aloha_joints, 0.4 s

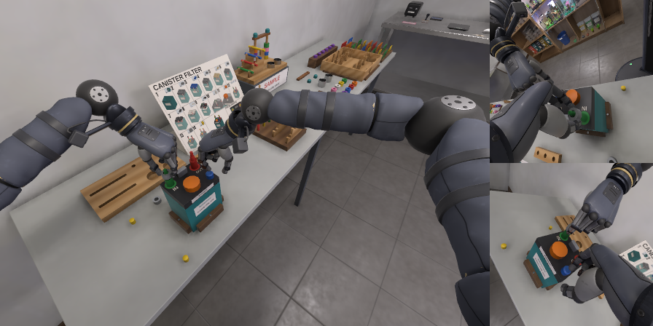R joints 92 25 -97 92 99 -47 -11, 533 30 192, -1 0 -100, 28 96 0, 17, tips 15 24 124, 15 70 125, 7 43 74, -10 40 66, -22 39 60. L joints 70 41 -61 85 107 -89 -64, 523 162 203, 0 0 -100, 29 96 0, 12, tips 16 -28 124, 16 -65 126, 6 -45 63, -10 -43 56, -22 -42 51. Torso joints 769. Base. Head -6 46. Camera 131 -8 622, 69 -7 -72, -10 -99 0
[1.221, 0.718, -1.060, 1.490, 1.871, -1.549, -1.124, 0.12, 0.016, -0.028, 0.124, 0.016, -0.065, 0.126, 0.006, -0.045, 0.063, -0.010, -0.043, 0.056, -0.022, -0.042, 0.051, 1.610, 0.444, -1.693, 1.602, 1.720, -0.826, -0.184, 0.18, 0.015, 0.024, 0.124, 0.015, 0.070, 0.125, 0.007, 0.043, 0.074, -0.010, 0.040, 0.066, -0.022, 0.039, 0.060, 0.769, 0.000, 0.000, 0.000, -0.100, 0.799]

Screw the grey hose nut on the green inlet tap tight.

[1.193, 0.844, -1.073, 1.690, 1.739, -1.293, -0.675, 0.18, 0.016, -0.025, 0.124, 0.016, -0.069, 0.126, 0.006, -0.045, 0.063, -0.011, -0.043, 0.056, -0.021, -0.041, 0.051, 1.612, 0.444, -1.693, 1.604, 1.719, -0.826, -0.180, 0.18, 0.015, 0.025, 0.124, 0.015, 0.070, 0.125, 0.006, 0.043, 0.074, -0.010, 0.040, 0.066, -0.022, 0.039, 0.060, 0.769, 0.000, 0.000, 0.000, -0.103, 0.798]
